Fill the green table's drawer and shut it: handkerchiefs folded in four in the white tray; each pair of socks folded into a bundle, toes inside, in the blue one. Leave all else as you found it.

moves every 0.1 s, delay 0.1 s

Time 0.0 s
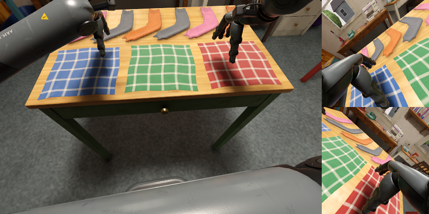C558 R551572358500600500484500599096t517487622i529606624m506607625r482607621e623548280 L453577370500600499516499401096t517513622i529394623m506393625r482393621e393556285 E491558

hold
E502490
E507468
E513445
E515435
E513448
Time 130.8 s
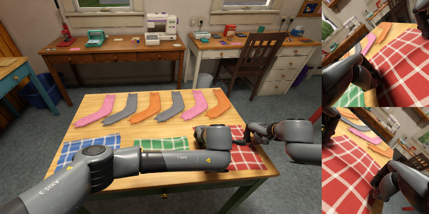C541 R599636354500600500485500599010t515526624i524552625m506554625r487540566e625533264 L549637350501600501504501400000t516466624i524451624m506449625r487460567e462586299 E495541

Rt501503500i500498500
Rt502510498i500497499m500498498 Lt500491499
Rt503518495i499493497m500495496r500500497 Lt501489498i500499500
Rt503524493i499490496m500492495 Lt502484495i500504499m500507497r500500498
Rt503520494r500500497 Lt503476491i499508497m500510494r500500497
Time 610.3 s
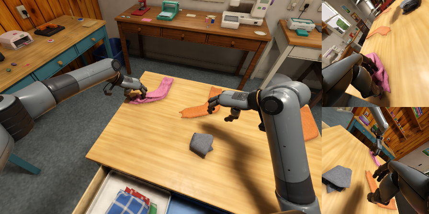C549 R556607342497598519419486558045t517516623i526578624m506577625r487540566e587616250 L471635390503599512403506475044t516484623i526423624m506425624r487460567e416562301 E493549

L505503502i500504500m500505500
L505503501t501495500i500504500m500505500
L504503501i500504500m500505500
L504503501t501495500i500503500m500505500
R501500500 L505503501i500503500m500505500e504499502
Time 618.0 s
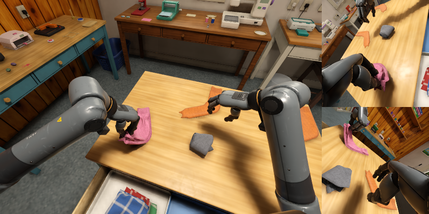C549 R556607342497598519419486558045t517516623i526578624m506577625r487540566e587615250 L471614324482598488420479444000t516465624i524449625m506450626r486457557e394590265 E493549

L497500482
L497500484498500501500
L497500486
L498500492499500501500
L500500497
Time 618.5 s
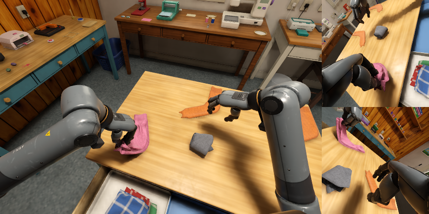C549 R556607342497598519419486558045t517516623i526578624m506577625r487540566e587615250 L470615315480597486421476444000t516465624i524449625m506450626r486457557e391589259 E493549

hold
hold
L501499501500497500500
L502499502500494500500
L503499502500493500500
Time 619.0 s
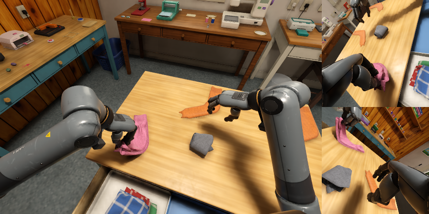C549 R556607342497598519419486558045t517516623i526578624m506577625r487540566e587615250 L470614315481597485423476441000t516465624i524449625m506450626r486457557e391590260 E493549

L504499503500493500500
L504499503500492500500
L504499504500491500500
L505499505500490500500
L505499507501489500500
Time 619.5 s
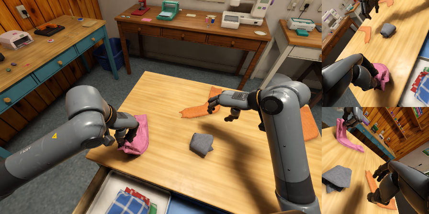C549 R556607342497598519419486558045t517516623i526578624m506577625r487540566e587615250 L472614317483597482432475431000t515465624i524449625m506450626r486457557e393591261 E493549

L505499508501489500500
L505499508500489500500
L504500508500489500500
L504500509500488500500
L503500511500488500500
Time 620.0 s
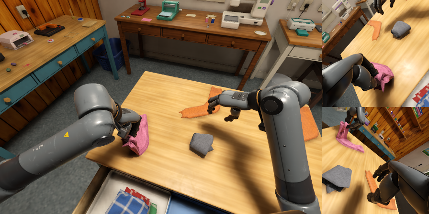C549 R556607342497598519419486558045t517516623i526578624m506577625r487540566e587615250 L475614322487597479450475417000t515465624i524449624m506449626r486457557e397593266 E493549

L503500511500488500500
L503501512499488500500
L503503514498488500500
L503506516498488501500
L504508516498488501500
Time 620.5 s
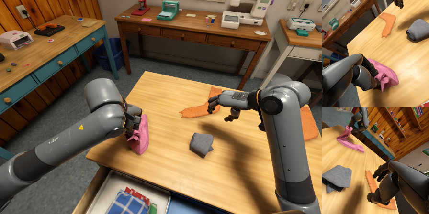C549 R556607342497598519419486558045t517516623i526578624m506577625r487540566e587615250 L477615329492596474470473409000t515465624i524449624m506449626r486457557e403594271 E493549

L503509516498488501500t505472489
L503510516498489500500
L503511515498490500500
L502511515498490501500
L501512514498490501500
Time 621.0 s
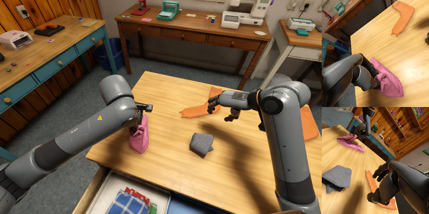C549 R556607342497598519419486558045t517516623i526578624m506577625r487540566e587615250 L479621337496595468489468406000t515465624i524449624m506449626r486457557e409596276 E493549

L501514513497491500500
L501515512497492499500
L500514512498493500500
L499513510499494500500
L499512508499495500500
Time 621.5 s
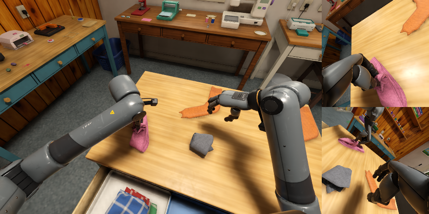C549 R556607342497598519419486558045t517516623i526578624m506577625r487540566e587615250 L479627342501593464502464407000t515465624i524450624m506449626r486457557e413597278 E493549

L500507505499497500500
hold
hold
hold
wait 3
L502501499
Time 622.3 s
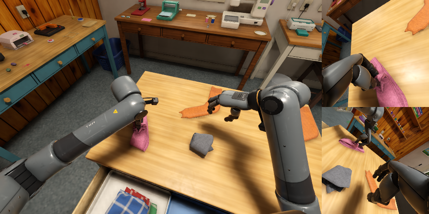C549 R556607342497598519419486558045t517516623i526578624m506577625r487540566e587615250 L479630344502593463505463407000t514465624i524450624m506449626r486457557e414597279 E493549

L503502499
L504503499500501500500
L503502499
L502501500500501500500
hold
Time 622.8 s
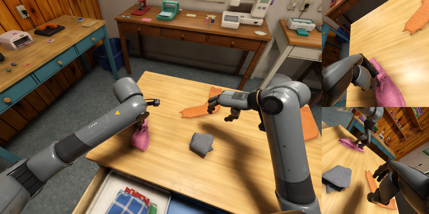C549 R556607342497598519419486558045t517516623i526578624m506577625r487540566e587615250 L481631344501593463504463407000t514465624i524450624m506449626r486457557e415598279 E493549

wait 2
Lt505476491i499508496m500511493
Lt503491496i500496500m500498497r500502504
Lt502509499i502482501m500484498r500501505
Lt502516499i502480501m500480499r500503507
L500500501t501519500i502481499m500478499r500502507
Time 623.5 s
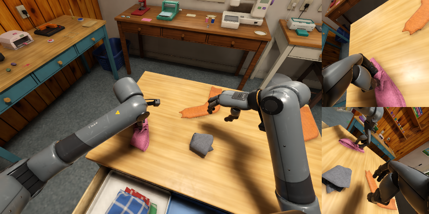C549 R556607342497598519419486558045t517516623i526578624m506577625r487540566e587615250 L481631344501593463504463407018t516471623i525435625m506436624r487459562e415597279 E493549

Lt500511500i501490499m500489500r500501505
Lt500504500
Lt500500501m500501501
hold
L500500502t500499500
L499499504i500501501
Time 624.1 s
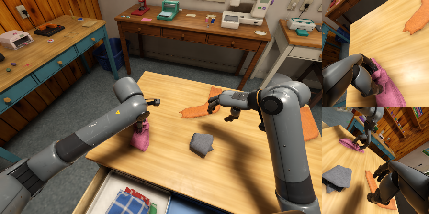C549 R556607342497598519419486558045t517516623i526578624m506577625r487540566e587615250 L481631344501593463504463407039t517481624i526425624m506426625r487460567e415597279 E493549

L499499505
L499499505
L499499506
L500498507
L500497507
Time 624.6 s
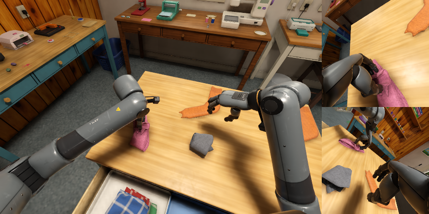C549 R556607342497598519419486558045t517516623i526578624m506577625r487540566e587615250 L480631347501593463504462407038t517480623i526426625m506426625r487460567e415597281 E493549

L499495507
L499493505
L500491503501501500500
L500489500503502500500
L500488497505502500500
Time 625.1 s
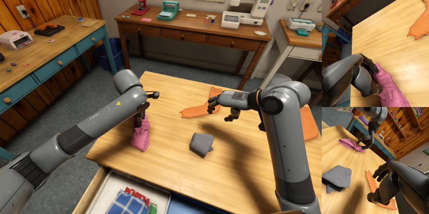C549 R556607342497598519419486558045t517516623i526578624m506577625r487540566e587615250 L480628350501593463503463407038t517480623i526426625m506426625r487460567e416595283 E493549

L500488495507503500500
L501489494507504500500
L501492493507505500500
L501495491506506500500
L500497489505508499500
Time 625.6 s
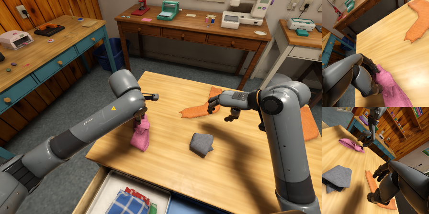C549 R556607342497598519419486558045t517516623i526578624m506577625r487540566e587615250 L480622347499597475496475403038t517480623i526426625m506426625r487460567e412595279 E493549

L500499487504510499500
L500499485504510499500
L500499482504510499500
L499500480504510499500e484499484
L499500478504509499500
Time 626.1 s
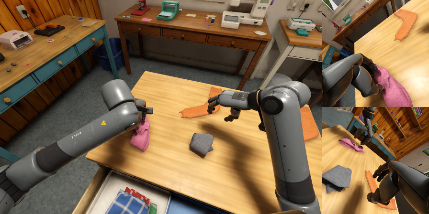C549 R556607342497598519419486558045t517516623i526578624m506577625r487540566e587615250 L480621341497599483480483403038t517480623i526426625m506426625r487460567e406596273 E493549

L499500478504509499500
L499500478503509499500
L499500478502508499500
L499500480502507499500
L499500482502506499500
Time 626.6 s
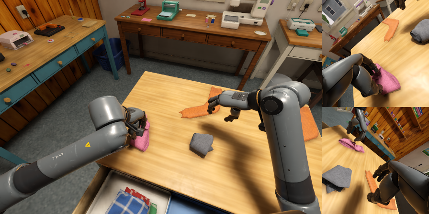C549 R556608342497598519419486558045t517516623i526578624m506577625r487540566e587616250 L480621328497600491463491408038t517480623i526426625m506426625r487460567e398596262 E493549

L499500487502504500500
hold
L500500499
hold
hold
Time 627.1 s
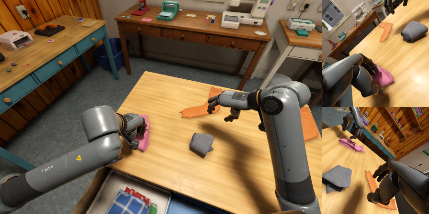C549 R556608342497598519419486558045t517516623i526578624m506577625r487540566e587616250 L479621324497600494459493409038t517480623i526426625m506426625r487460567e396596259 E493549

L500501499501500499500
L499502498503500499500
L499503498504499499500
L499504498504499498500
L499505498505499497500
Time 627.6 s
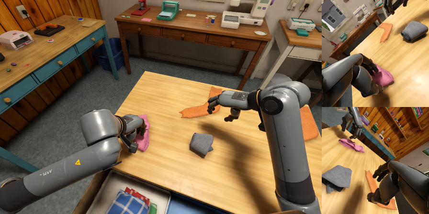C549 R556608342497598519419486558045t517516623i526578624m506577625r487540566e587616250 L479622324499600498459498409038t517480623i526426625m506426625r487460567e395596255 E493549

L499506498505498497500
L499508498506498497500
L500509498506499498500
L500510498506499498500
L499509499506498497500
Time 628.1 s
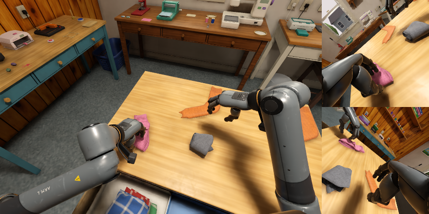C549 R556608342497598519419486558045t517516623i526578624m506577625r487540566e587616250 L479625323503600507462508408038t517480623i526426625m506426625r487460567e394598248 E493549

L499510499504499498500
L500511500502500499500
L500512501
L501512501
L501510501
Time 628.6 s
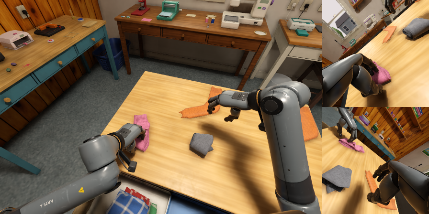C549 R556608342497598519419486558045t517516623i526578624m506577625r487540566e587616250 L479631323505599513463514408038t517480623i526426625m506426625r487460567e394600242 E493549

L500509501
L500505500
hold
Li500499499
hold
Lt500498501i500504500m500503500
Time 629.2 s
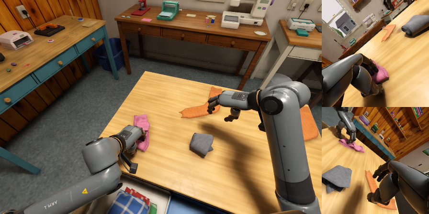C549 R556608342497598519419486558045t517516623i526578624m506577625r487540566e587616250 L479634323506599514463515408037t516480623i526426624m506426625r487460567e395600241 E493549

L500501502t500496500m500505500
L501501504t500495500m500505500
L502501505t500494500i499506500m500505500e500500506
L501500504i499506500m500505500
L501500503t500496500i499506500m500505500
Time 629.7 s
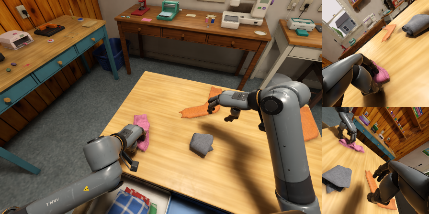C549 R556607342497598519419486558045t517516623i526578624m506577625r487540566e587615250 L480634325505599514463515408024t516474624i525434625m506434624r487460567e395600243 E493549

L501500503t500496500i499506500m500505500
L501500503t500495500i499506500m500505500
Lt500495500i499506500m500505500
L500501502t500495500i499507499m500505500
Lt500495500i499507499m500505500
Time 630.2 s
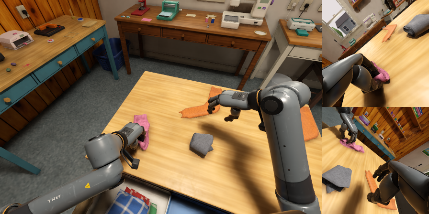C549 R556607342497598519419486558045t517516623i526578624m506577625r487540566e587615250 L480634326506599514463515408011t517468624i524442625m506441625r487460567e395601245 E493549

L500501501t500495500i499507499m500505500
Lt500494500i499506500m500505500
Lt500493500i499506500m500506500
L500502500t500492499i499507498m500506499
Lt501496499m500507499
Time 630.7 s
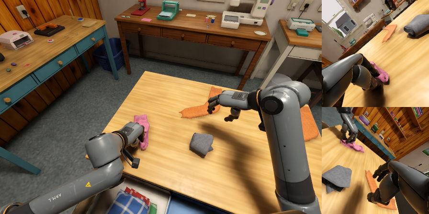C549 R556607342497598519419486558045t517516623i526578624m506577625r487540566e587615250 L480634327506599514463515408003t516466625i524448625m506446626r487460567e395601245 E493549

L500502500t502485495i499508497m500506497r500500499
Lt503475492i499511496m500509495r500500497
R500500500 Lt504467488i499514494m500512493
Lm500511494r500500497
Lr500500497
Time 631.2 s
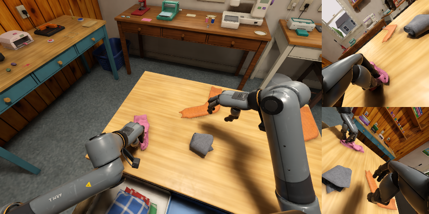C549 R556607342497598519419486558045t517516623i526578624m506577625r487540566e587615250 L480634327506599514463515408000t516465625i524448625m506449625r487460564e396601245 E493549

Lt504470488r500500497
Lr500500497
Lr500500497
L500498502498499501500
L500495503495498502500r500499498
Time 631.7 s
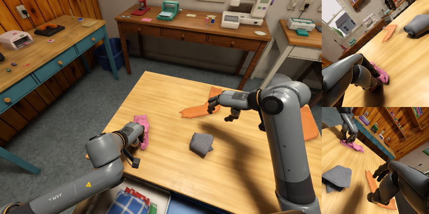C549 R556607342497598519419486558045t517516623i526578624m506577625r487540566e587615250 L480633327505599513464514408000t516465625i524448625m506449625r487460559e396601246 E493549

L500492504493497502500
L500489504493497503500r500499499
L500488505492498503500r500499499
L500487506491498503500r500499499
L500488506490497504500r500499499
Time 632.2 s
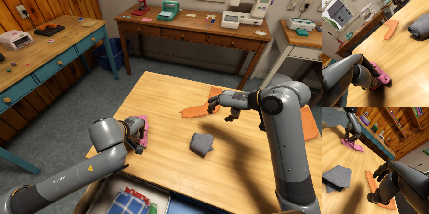C549 R556607342497598519419486558045t517516623i526578624m506577625r487540566e587615250 L480628329500600498468498405000t516464625i524448625m506449624r487458557e399600257 E493549

L500488507490496504500r500499499
L500488508490496503500
L499489509490495503500
L499490509491494503500
L499491510491494502500
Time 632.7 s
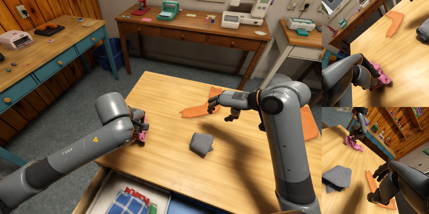C549 R556607342497598519419486558045t517516623i526578624m506577625r487540566e587615250 L480623332495598481475481405000t516465625i524448625m506449624r486457556e404598267 E493549

L499492510492495502500
L499493510493495502500
L499494508494496501500
L499496507495497501500
hold
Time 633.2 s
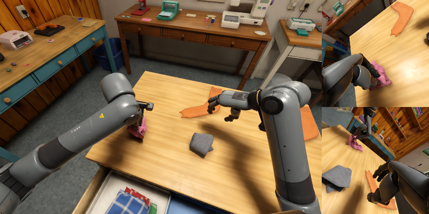C549 R556607342497598519419486558045t517516623i526578624m506577625r487540566e587615250 L479619337495594467485466407000t515464625i524449625m506449624r486457556e410596277 E493549

L499499501
hold
hold
L500500500
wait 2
L500500502498498500500
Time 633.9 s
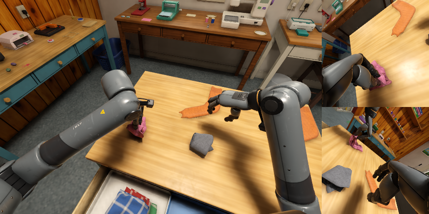C549 R556607342497598519419486558045t517516623i526578624m506577625r487540566e587615250 L479618337495594466485466407000t515464625i524449625m506449624r486457556e410596277 E493549

L499500505497497500500
L499500507497497500500
L499500507496497500500
L499500508496496500500e502493509
L498501509495495501500e500490511
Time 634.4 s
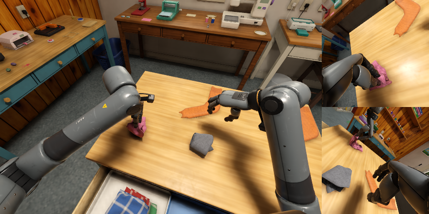C549 R556607342497598519419486558045t517516623i526578624m506577625r487540566e587616250 L479619339497592460490460409000t515464625i524449625m506449624r486457556e412594281 E493549

L498501510495495501500e501489511
L498502510495495500500e502490510
L498502511495495500500e502490510
L498502511494494500500e503489511
L498502511494494500500e504489511
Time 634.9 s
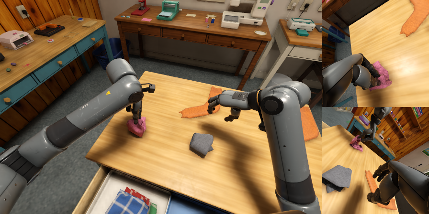C549 R556607342497598519419486558045t517516623i526578624m506577625r487540566e587615250 L478619345500587451499451413000t515464625i524449625m506449624r486457556e413588287 E493549

L498502512494495500500e504489510
L498503512494495500500e504490510
L498503511494494499500e504490509
L498505511494494499500e504491508
L498505512495494499500e505491508
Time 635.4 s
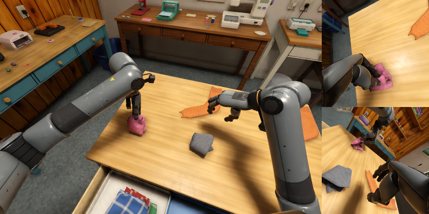C549 R556607342497598519419486558045t517516623i526578624m506577625r487540566e587615250 L477621350506581442508441419000t515464625i524449625m506449624r486457556e416583292 E493549

L498507511495495499500e506494507
L498507511495495499500
L498508510495495499500
L498507510495496499500
L498508509496497500500
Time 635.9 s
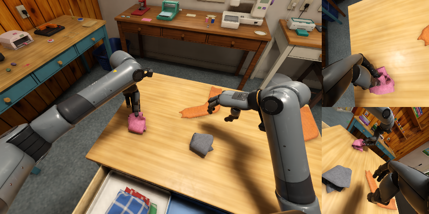C549 R556607342497598519419486558045t517516623i526578624m506577625r487540566e587615250 L476625356513574434514433427000t515464625i524449625m506449624r486457556e420581296 E493549

L499507508497498500500
L500508507
L499507506499500499500
L499504503
L500501501500500500500
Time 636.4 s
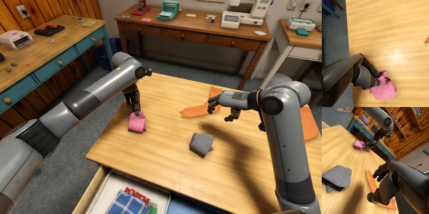C549 R556607342497598519419486558045t517516623i526578624m506577625r487540566e587615250 L476629360515571431515429431000t515464625i524449625m506449624r486457556e424580297 E493549

hold
hold
hold
hold
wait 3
L500500500499500500500
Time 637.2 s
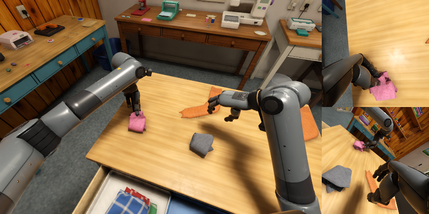C549 R556607342497598519419486558045t517516623i526578624m506577625r487540566e587615250 L476629360515571431515430431000t515464625i524449625m506449624r486457556e424580298 E493549

hold
hold
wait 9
L501500501500501500500
L503501501500502500500
L505502501499503500500
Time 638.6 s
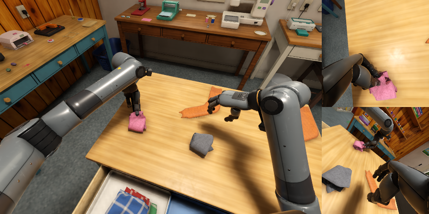C549 R556607342497598519419486558045t517516623i526578624m506577625r487540566e587615250 L476629360515570431515429431000t515464625i524449625m506449624r486457556e425580298 E493549

L505503502499504500500
L505502502499504500500
L503502501500503500500
L502501500
hold
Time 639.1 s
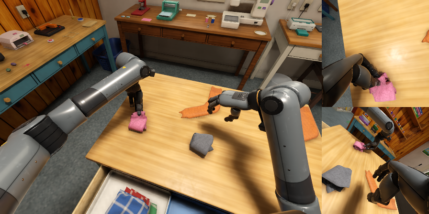C549 R556607342497598519419486558045t517516623i526578624m506577625r487540566e587615250 L478630361510570429510428431000t515464625i524449625m506449624r486457556e428579299 E493549

hold
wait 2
L499499501t505472489i499514494m500509495r500500501
Lt503485494i500503498m500500498r500501504
L500498502t502503498i501488500m500487500r500500506
L501498502t502512499i502483500m500482500r500502508
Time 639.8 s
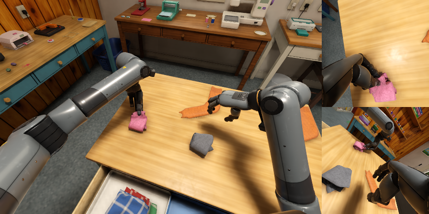C549 R556607342497598519419486558045t517516623i526578624m506577625r487540566e587615250 L478630361510570429510428431000t515464624i524447625m506447624r487458559e428578300 E493549

L500497503t502515500i502482500m500482501r500502507
L500497504i501488499m500490500
L500497505t500504500i500496499m500497500
L500498506m500501500
L500497508
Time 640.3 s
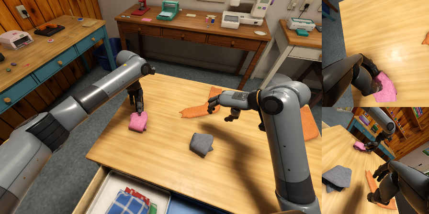C549 R556607342497598519419486558045t517516623i526578624m506577625r487540566e587615250 L478628363510570429510428431032t517477624i526429624m506429624r487460567e431577301 E493549

L500495508
L500493507
L499492506
L498490504502503500500
L498488502505505500500
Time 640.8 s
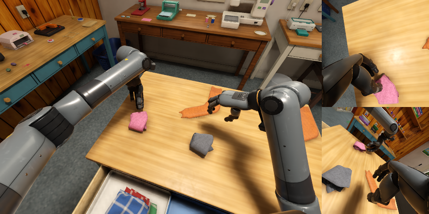C549 R556607342497598519419486558045t517516623i526578624m506577625r487540566e587615250 L478626367510570429510428431031t517477624i526429624m506430625r487460567e433574303 E493549

L498487501508506501500
L498487501509508501500
L498488500508509500500
L499491499508510498500
L500493498508512498500
